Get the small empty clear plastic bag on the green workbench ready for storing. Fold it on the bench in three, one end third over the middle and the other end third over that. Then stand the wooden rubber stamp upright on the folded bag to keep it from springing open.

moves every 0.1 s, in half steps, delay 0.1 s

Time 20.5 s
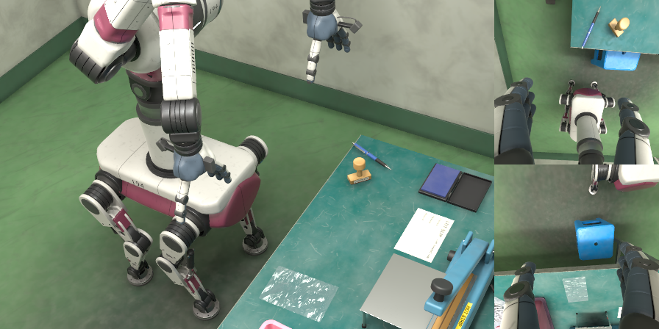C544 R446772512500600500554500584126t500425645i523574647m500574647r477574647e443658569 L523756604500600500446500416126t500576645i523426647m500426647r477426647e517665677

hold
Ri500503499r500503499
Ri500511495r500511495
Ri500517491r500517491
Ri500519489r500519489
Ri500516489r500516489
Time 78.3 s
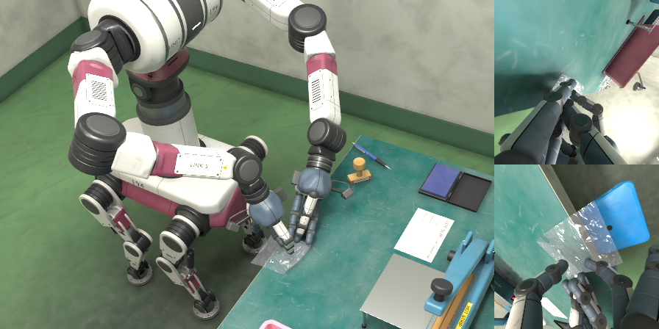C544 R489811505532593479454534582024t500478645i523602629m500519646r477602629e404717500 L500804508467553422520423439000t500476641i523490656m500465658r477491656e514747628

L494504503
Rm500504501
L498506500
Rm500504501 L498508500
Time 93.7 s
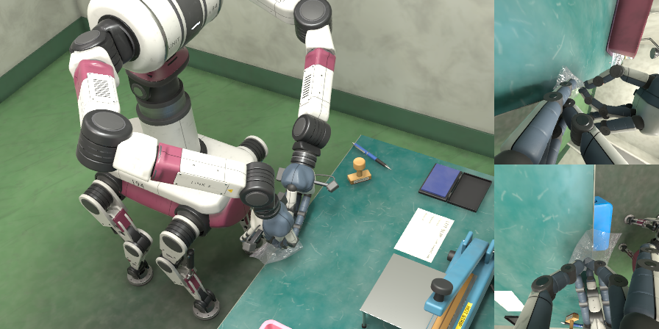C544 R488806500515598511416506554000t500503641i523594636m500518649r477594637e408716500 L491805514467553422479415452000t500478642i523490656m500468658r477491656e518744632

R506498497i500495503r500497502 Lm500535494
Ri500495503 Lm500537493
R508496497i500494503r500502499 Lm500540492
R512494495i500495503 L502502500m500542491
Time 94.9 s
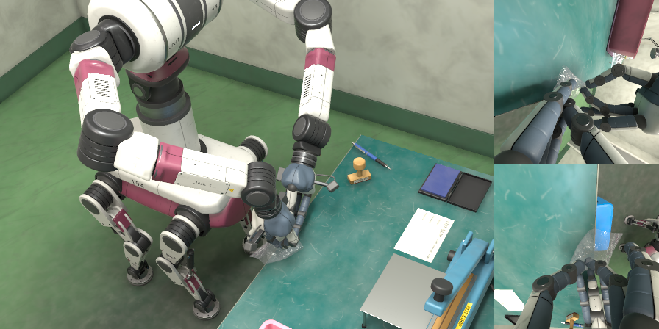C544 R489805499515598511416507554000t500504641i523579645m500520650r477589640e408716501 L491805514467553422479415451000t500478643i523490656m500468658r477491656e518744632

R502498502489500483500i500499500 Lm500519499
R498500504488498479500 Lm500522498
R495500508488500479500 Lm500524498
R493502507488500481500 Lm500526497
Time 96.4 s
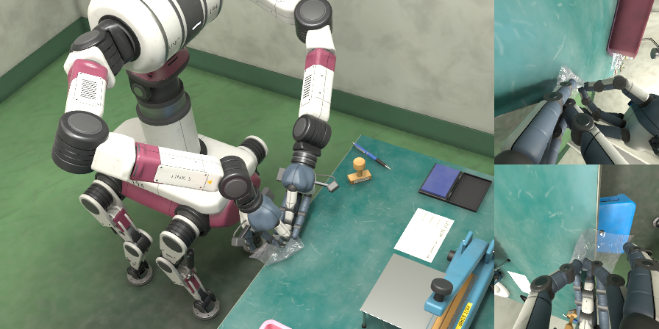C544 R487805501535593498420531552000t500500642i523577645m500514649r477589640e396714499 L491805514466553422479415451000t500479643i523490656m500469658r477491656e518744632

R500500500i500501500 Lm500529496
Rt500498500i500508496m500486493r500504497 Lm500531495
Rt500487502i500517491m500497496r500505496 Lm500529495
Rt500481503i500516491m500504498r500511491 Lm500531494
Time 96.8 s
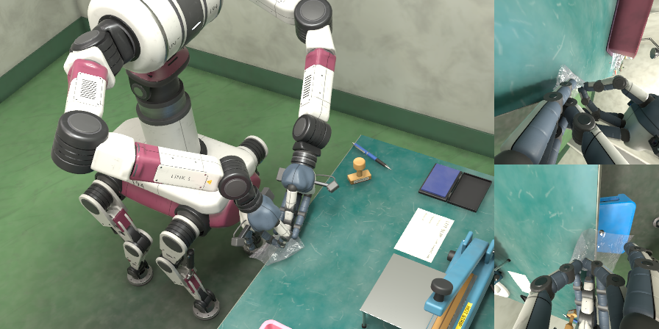C544 R487805501536593498420532552000t500500642i523580644m500514649r477589640e396714499 L491805514466553422479415451000t500482645i523490656m500470658r477491656e518744632

Rt500482503i500513491m500506499r500511491 Lt500483489m500534493
Ri500507494r500509493 Lm500534492
Rt500495500m500503500 Lm500542489
Lt500486491m500529495
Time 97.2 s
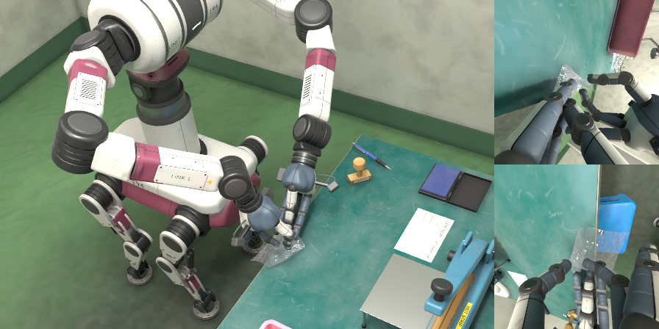C544 R487805501536593498420532552018t500482645i523596635m500517647r477601631e396714499 L491806514466553422479415451000t500479643i523490656m500470658r477491656e518744632

Lm500522497
Lm500521498
Lm500524497
Lm500526497
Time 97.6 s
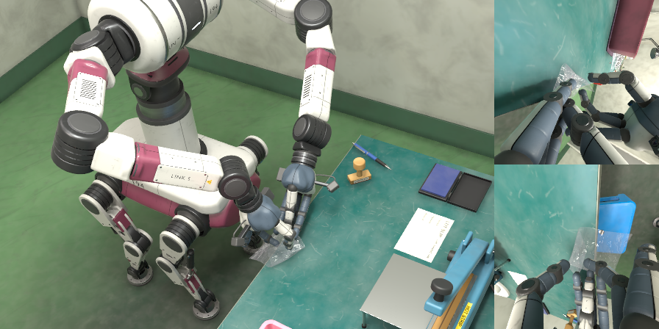C544 R487805501536593498420532552021t500480645i523595635m500518647r477603629e396714499 L491805514466553422479415451000t500478643i523490656m500468658r477491656e518744632

Ri500505496 Lm500528497
Lm500532495
Lm500535494
Ri500504496 Lm500537493
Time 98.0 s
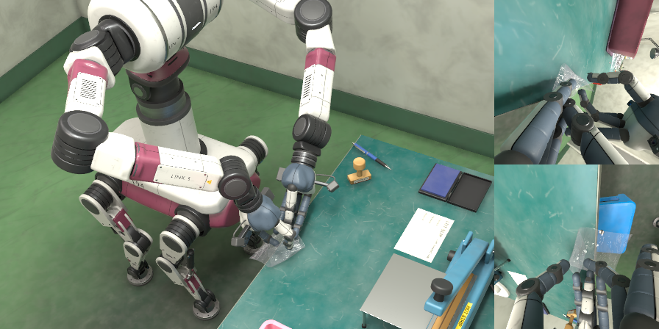C544 R487805501536593498420532552021t500480645i523598633m500518647r477603629e396714499 L491805514466553422479415451000t500479643i523490656m500469658r477491656e518744632

Ri500503497 Lm500539492
Ri500504497 Lm500541491
Ri500503498 Lm500543489
Ri500503497 Lm500546488
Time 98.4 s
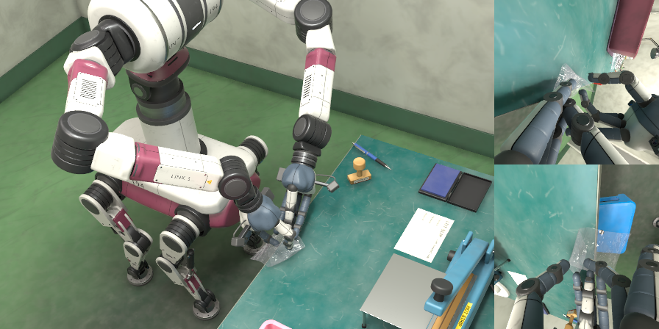C544 R487805501536593498420532552021t500480645i523600632m500518647r477603629e396714499 L491805514466553422479415451000t500480643i523490656m500470658r477491656e518744632

Lm500534493
Ri500502498 Lm500521498
hold
Lm500522497
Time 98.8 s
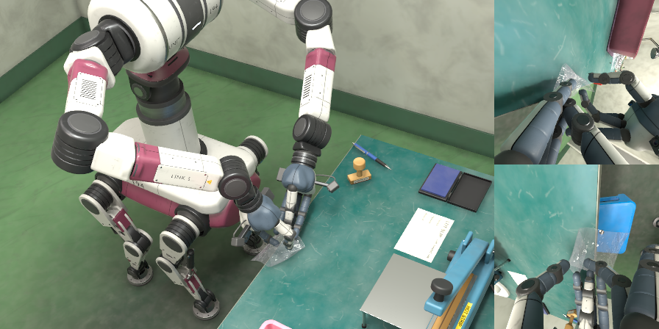C544 R487805501536593498420532552021t500480645i523600632m500518647r477603629e396714499 L491805514466553422479415451000t500480643i523490656m500470658r477491656e518744632

Lm500526496
R500502500496500502500i500503497 Lm500522497
R500502500492500503500 Lm500531495
R502504500485500507500 Lm500529495
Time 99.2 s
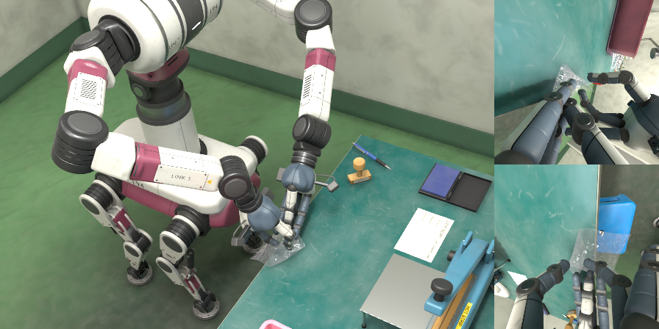C544 R487806501535594497420532551021t500480645i523601631m500518647r477603629e397714499 L491805514466553422479415451000t500482645i523491656m500469658r477491656e518744632

R500506500479500510500 Lm500532494
R502508500473500514500e540492507 Lm500534493
R500508500471500514500 Lm500537491
R500510500471500514500 Lm500539490
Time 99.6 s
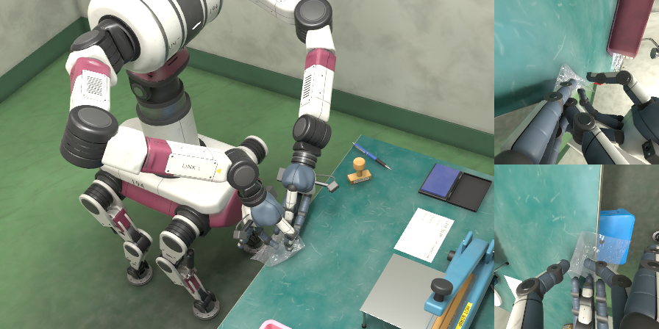C544 R487807501529594483418533547021t500480645i523601631m500518647r477603629e403712500 L491805514466553422479415451000t500483645i523491656m500471658r477491656e518744632

R502508500473500512500 Lm500521497
R502506502479500510500 L500500500m500513499
R500504500485502507500 Lm500513499
R500502500 Lm500516499
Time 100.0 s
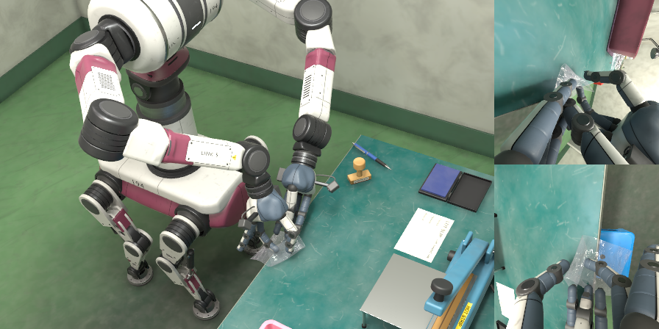C544 R488808501521592466415534540021t500480645i523601631m500518647r477603629e412710502 L491805514466553422479415451000t500479643i523491656m500469658r477491656e518744632

R502502500498500502500 Lm500519498
Lm500522498
R500500500 Lm500525497
Rt500502500i500502498m500497500 Lm500528496
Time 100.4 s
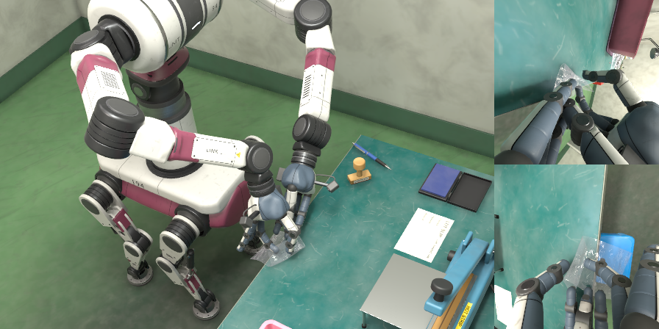C544 R488809501519591463415534539021t500480645i523601631m500518647r477603629e414710503 L491805514466553422480415451000t500479643i523491656m500469658r477491656e518744632

Rt500504500m500495500 Lm500530496
Rt500504500m500495500 Lm500532495
Rt500504500m500495500 Lm500534494
Rt500504500m500495500 Lm500535493
Rt500504500m500495500 Lm500538492
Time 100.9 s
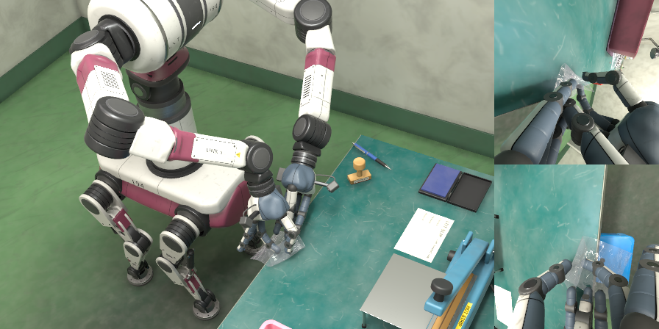C544 R488809501519591463415534539012t500484645i523600632m500513647r477603629e414710503 L491805514466553422479415451000t500480643i523491656m500470658r477491656e518744632

Rt500504500m500495500 Lm500540491
Rt500504500m500494500 Lm500543489
Rt500504500m500494500 Lm500530495
Rt500504500m500494499 Lm500517498
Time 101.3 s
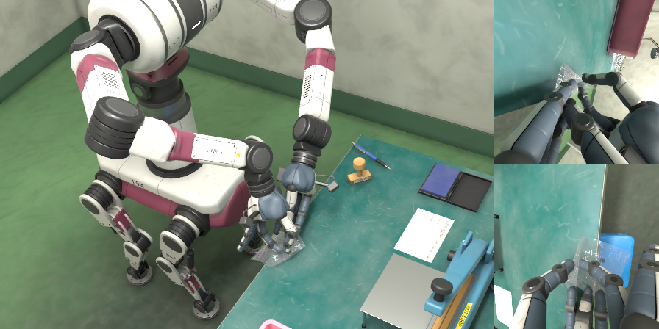C544 R488808501519591463415534539002t500488645i523600632m500508647r477603629e414710503 L491806514466553422479415451000t500480644i523491656m500471658r477491656e518744632

Rt500504500m500493499 Lm500514499
Rt500505500 Lm500516498
Rt500504500m500497499 Lm500520498
Rt500506498i500502498m500490496r500499501 Lm500523497
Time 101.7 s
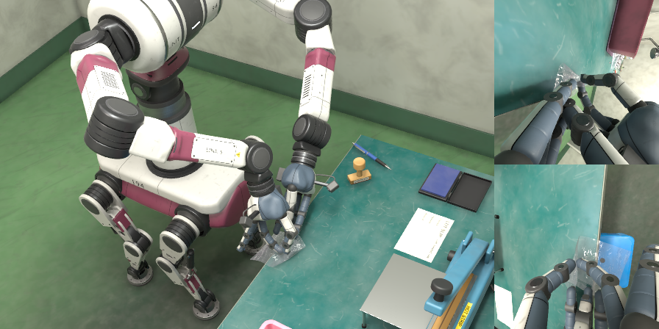C544 R488808501519591463415534539000t500490646i523600632m500506649r477603629e414710503 L491805514466553422479415451000t500479643i523491656m500468658r477491656e518744632

Rt500510495i500499500m500484492r500497503 Lm500526497
Rt500512494i500496503m500479489r500493506 Lm500528496
Ri500494504r500493506 L502498502m500531495
Ri500496503r500493506 L504494504m500533494
Ri500498502r500493505 L507488509
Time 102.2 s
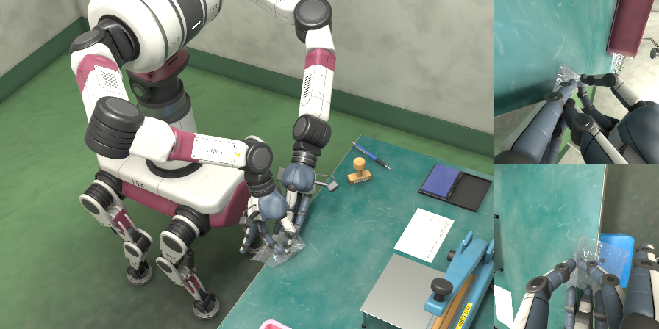C544 R488809501519591463415534539000t500490646i523592638m500507649r477597634e414710503 L491805514466553422479415451000t500479643i523491656m500469658r477491656e518744632

Rr500494504 L513482515m500519498
Ri500499500r500495503 L518482522m500515499
Ri500499500r500495503 L522484526m500514499
Ri500497502r500494503 L520486524t500488491
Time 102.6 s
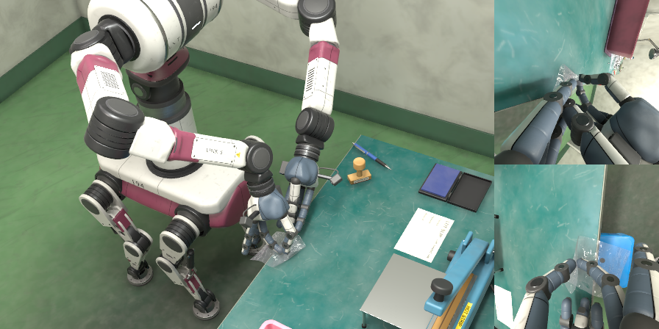C544 R488809501519591463415534539000t500490646i523589640m500507649r477589639e414710503 L494802517467553422479415451000t500478643i523491656m500467658r477491656e522740635

Ri500495503r500494503 L515490517t500489491m500514500
Rr500495503 L507496509500500500500
Ri500498501r500495502 Lt500489490
Ri500498501r500496502 Lt500488489m500513500
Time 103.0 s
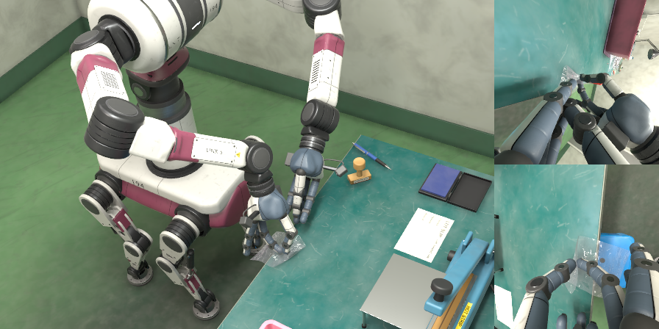C544 R488809501519591463415534539000t500490646i523584642m500507648r477583643e414710503 L497800521467553422479415451000t500478642i523491656m500466658r477491656e525738639

Lt500488488m500511500
Rr500498501 Lt500487487m500514500
Ri500498501 Lt500487487m500519499
Lt500487487
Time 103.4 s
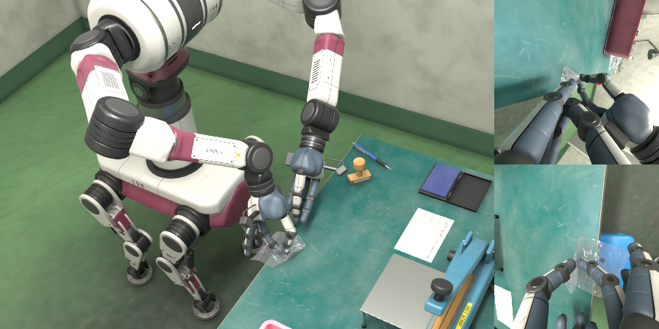C544 R488808501519591463415534539000t500490646i523583643m500506648r477579645e414710503 L497800521467553422479415451000t500480642i523491656m500467658r477491656e525738639

Lt500486486m500517499
Lt500484484
Ri500499500 Lt500482482m500515499
Lt500486485m500514499
Ri500499500 Lt500484484
Ri500497501 Lt500485485m500513499
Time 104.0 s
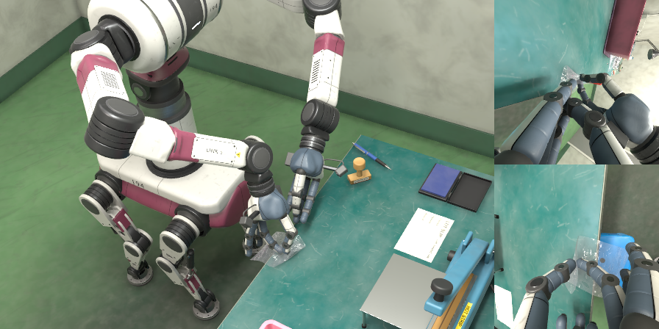C544 R488808501519591463415534539000t500490646i523580644m500506648r477578645e414710503 L497800521467553422479415451000t500483641i523491656m500470658r477491656e525738639

Lm500508500
Lt500485486
hold
Lm500507500
Lt500485488
Lm500506500
Lt500485488m500512498
Lt500487489m500512498
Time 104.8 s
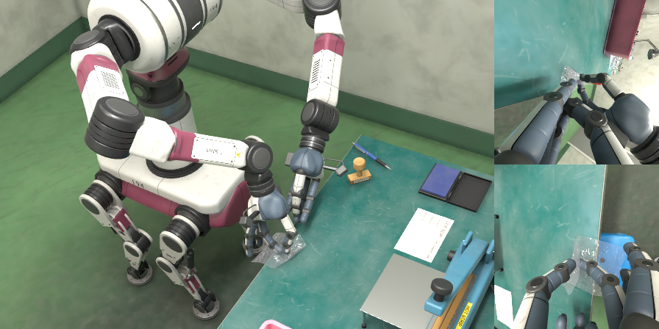C544 R488809501519591463415534539000t500490646i523578645m500506648r477578645e414710503 L497800521467553422479415451000t500482640i523491656m500469658r477491656e525738639

Lt500486489m500513498
Lm500508498
Lt500485489m500508498
Lm500512497
